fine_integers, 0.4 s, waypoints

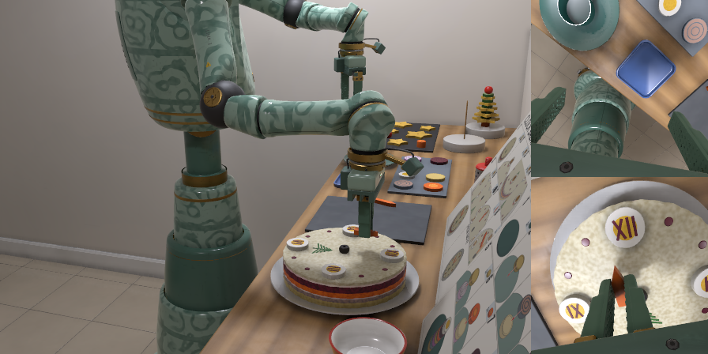R 277 -591 952, 0 0 -100, -47 -88 -1, 12. L 411 -11 1072, 0 0 -100, 0 -100 0, 110. Base. Camera -25 -1534 1391, 12 94 -32, 99 -14 -3
27731,-59087,95175,-30449,7561,-61,1245,41150,-1122,107226,-31415,2,5,11000,0,0,0

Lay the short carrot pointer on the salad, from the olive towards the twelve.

26931,-60405,94595,-30828,6001,-103,1049,41174,-1077,107218,-31415,1,3,11000,11,-16,1
